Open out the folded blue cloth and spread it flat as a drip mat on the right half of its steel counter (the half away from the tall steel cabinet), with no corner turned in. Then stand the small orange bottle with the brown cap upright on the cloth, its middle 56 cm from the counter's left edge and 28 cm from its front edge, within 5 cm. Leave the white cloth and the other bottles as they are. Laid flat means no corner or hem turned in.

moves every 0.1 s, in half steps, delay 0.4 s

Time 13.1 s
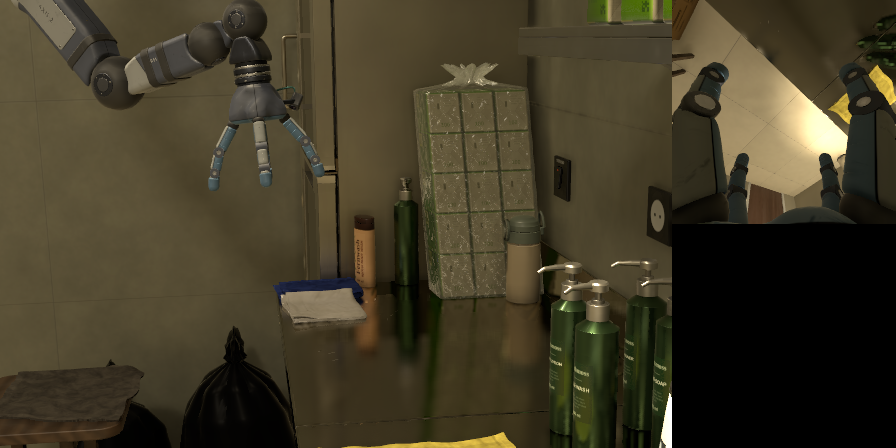C510 R471548631510599491507490401150t500414647i586500647m500586647r414500647e407510660

hold
R496504516498492496500t500504500i496500500m500496500r504500500
R492512539495478489500t500507500i493500500m500493500r507500500
R486518557492470485500t500510500i490500500m500490500r510500500
R485518559490470483500t500510500i490500500m500490500r510500500
R485518559492468483500t500509500i490500500m500490500r510500500
R485518559492468485500t500507500i489500500m500489500r511500500
R486518557490470485500t500505500i489500500m500489500r511500500
R487518559490470483500t500505500i489500500m500489500r511500500
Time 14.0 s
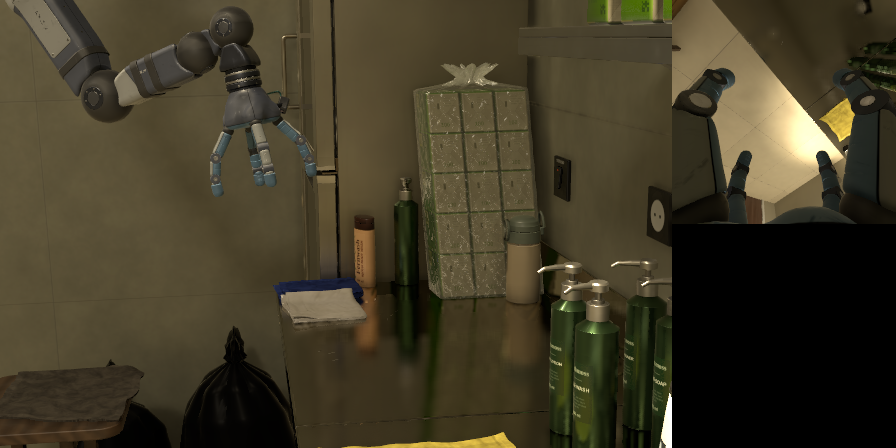C510 R470550640520597489522484404137t500423647i577500647m500577647r423500647e401516665

R485518561492468483500t500506500i489500500m500489500r511500500
R485520563492468485500t500507500i489500500m500489500r511500500
R485524565493468487500t500508500i489500500m500489500r511500500
R486526571493466489500t500509500i489500500m500489500r511500500
R485530577493464493500t500509500i488500500m500488500r512500500
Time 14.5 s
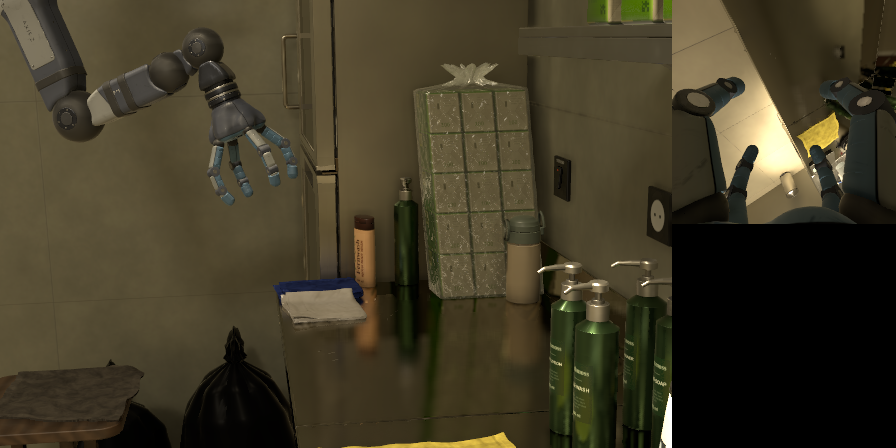C510 R466555656538592489546471416111t500434647i561500647m500561647r439500647e385525675

R483534579492464499500t500509500i495500500m500495500r505500500
R483536581494466503500t500509500i495500500m500495500r505500500
R484538585495466508500t500509500i496500500m500496500r504500500
R484538587495464509500t500505500
R484538585493464509500t500506499
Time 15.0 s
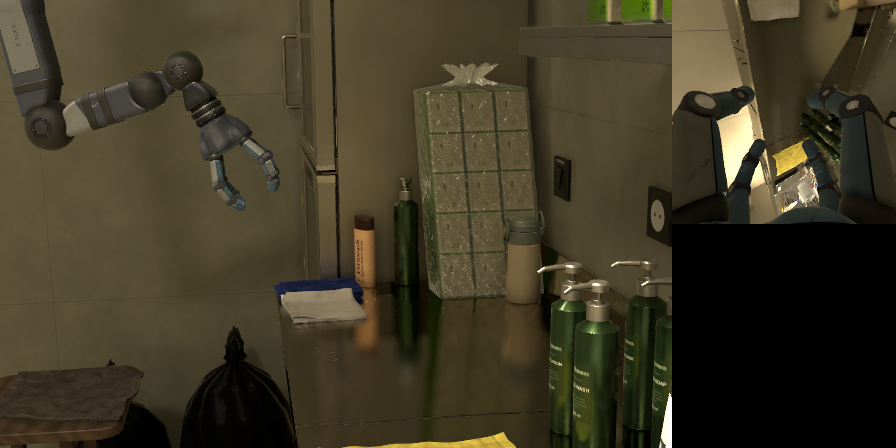C510 R463562675549587497567460437082t500447647i545500647m500545647r455500647e370529681

R487528565495474506500i494500499m500494499r506500499
Rt500510498i486500496m500486496r514500496
R499502510t500502501i501500500m500501500r499500500
Rt500500501
R500500502500500500500t500497501
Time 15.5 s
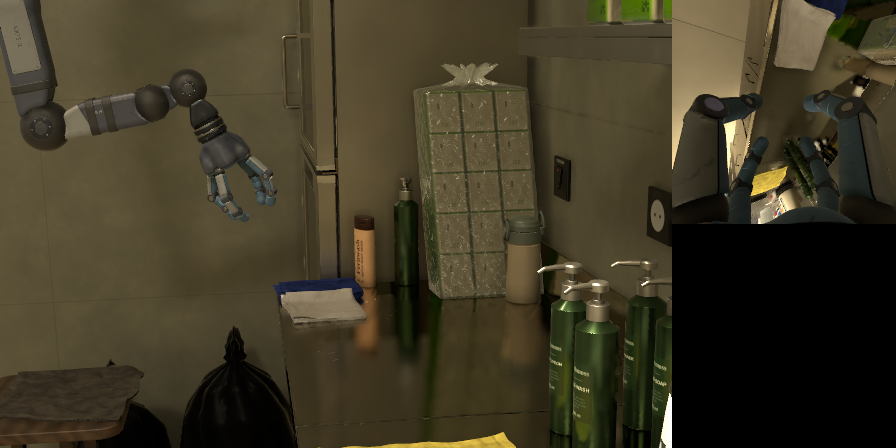C510 R458572697542590506586463464067t500457647i540500647m500540647r460500647e367530683

Ri503500500m500503500r497500500
Rm500501500r499500500
B502497505
B505493512
B508489521
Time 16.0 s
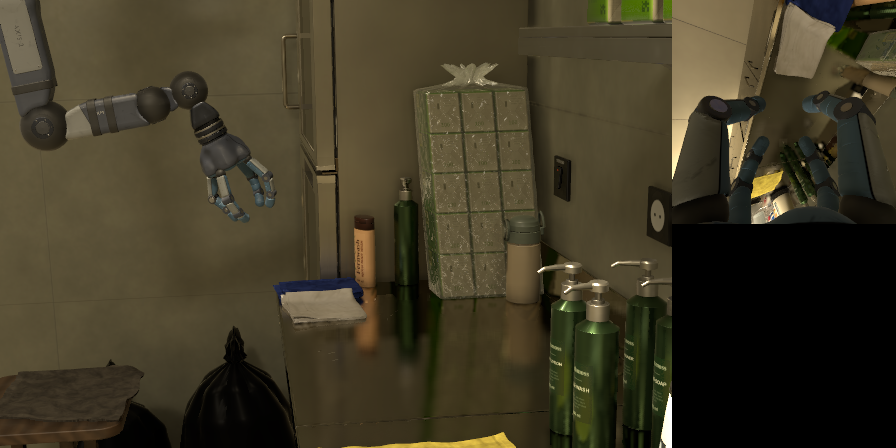C510 R458573699542591507587463466063t500460647i540500647m500540647r460500647e367530684

B511484529
B514480537
B517476544
B519473551
B522469558
B525466563
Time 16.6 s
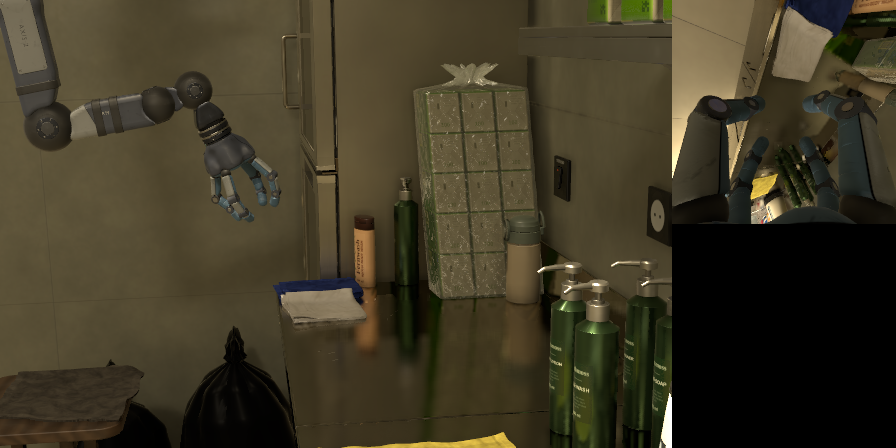C510 R460573701541591510588463471063t500460647i540500646m500540647r460500647e370530680

B527464568
R500500504 B529462573
B530460576
B531458579
B532457581
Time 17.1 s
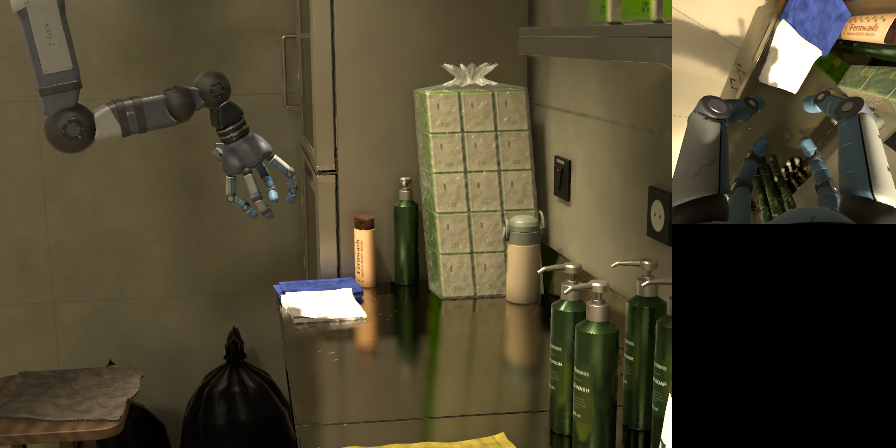C510 R468573707539591517592463490063t500460647i540500646m500540647r460500647e384530669

B533457582
B533457582
B533457582
B533458581
B532459578
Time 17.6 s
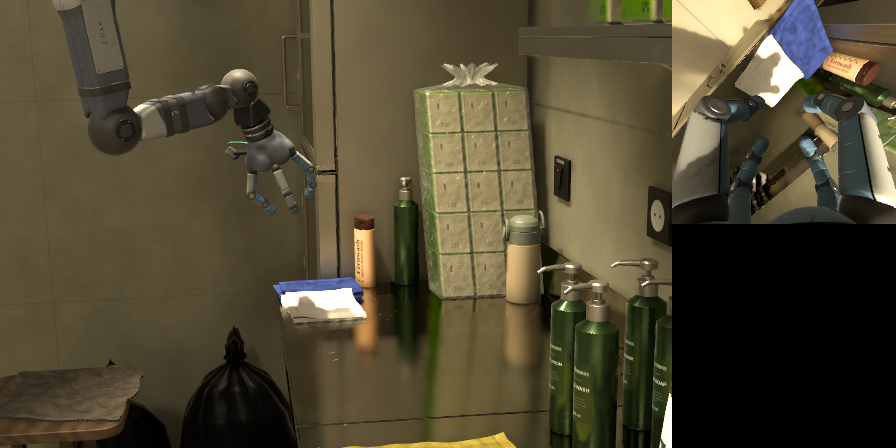C510 R476573720532591528591463517063t500460647i540500646m500540647r460500647e407530659

B530461575
B528463571
B526465567
B524467561
B521470555
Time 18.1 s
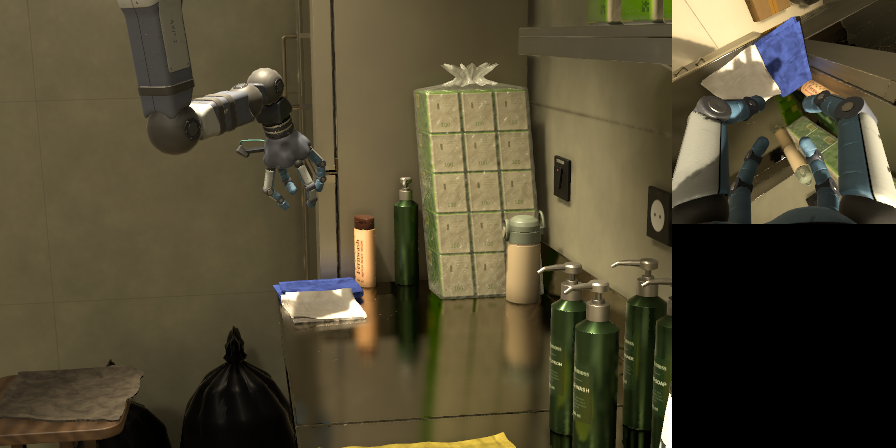C510 R481573735522591536582463544063t500460647i540500646m500540647r460500647e433530656

B518474549
B516478542
B513482534
B510486526
B507490518
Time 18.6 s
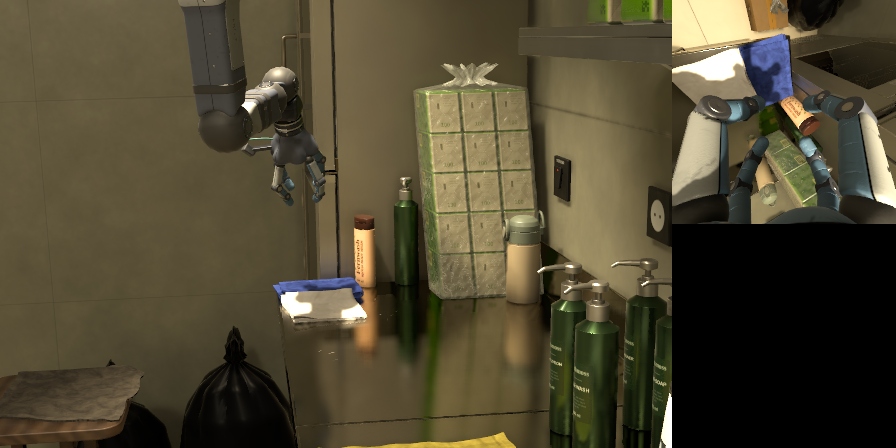C510 R481573747512591541569463562063t500460647i540500646m500540647r460500647e454530659

B503494510
hold
hold
hold
hold
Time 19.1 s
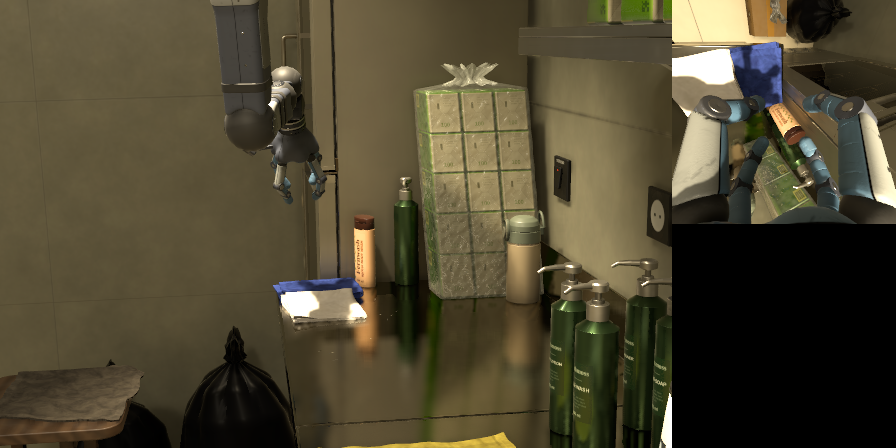C510 R479573754507591542561463570063t500460647i540500646m500540647r460500647e463530663

hold
R500506500e500506500
R500518500e500518500
R500532500e500532500
R500542500e500540500
R500552500e500542498
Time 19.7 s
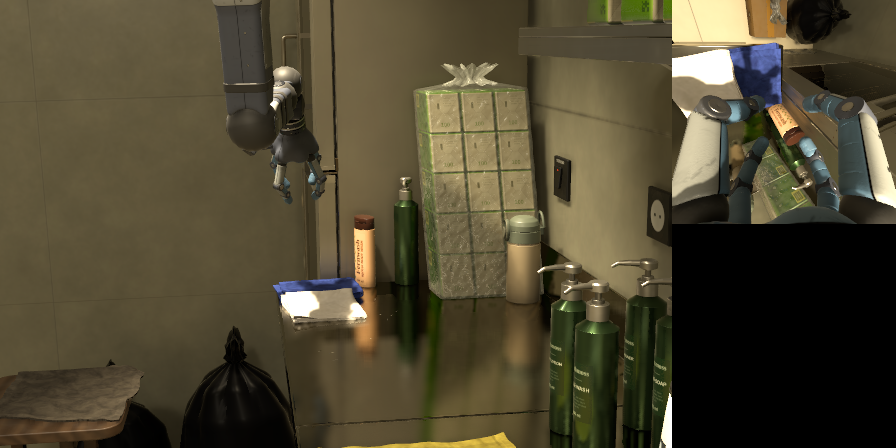C510 R479573754507591542560463571063t500460647i540500646m500540647r460500647e464530663

R500552500e500542498
R500544500e500542500
R500538500e500542500
R500538500e500542500
R500542500e500542500
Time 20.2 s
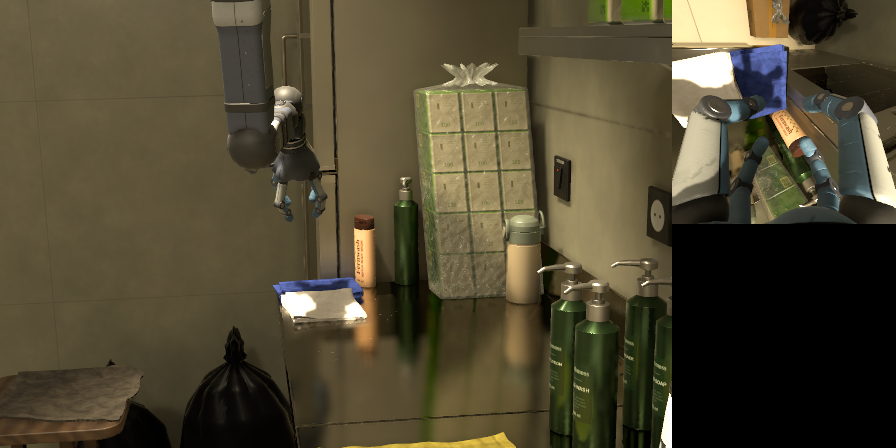C510 R479584754507591542560463571063t500460647i540500646m500540647r460500647e464538663

R500542500e500542500
R500540500e500542500
R500540500e500542500
R500542500e500542500
R500538500e502542500
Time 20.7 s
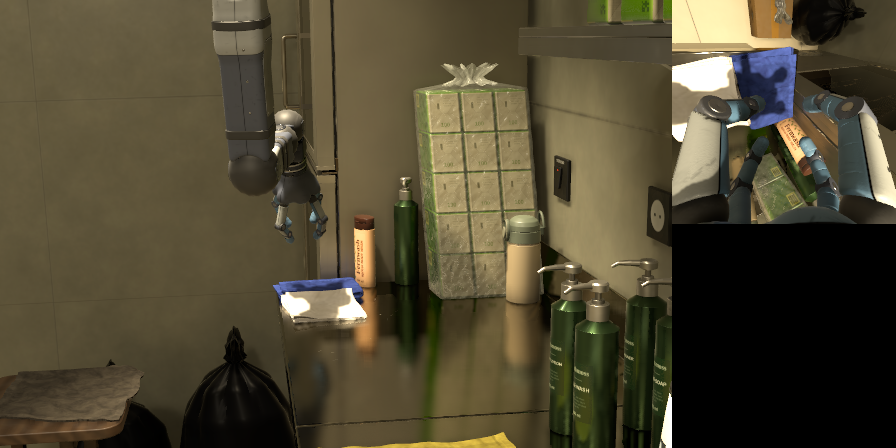C510 R479595754507591542560463571063t500460647i540500646m500540647r460500647e464549662

R500528500e502540502
R500514500e502524502
hold
hold
hold
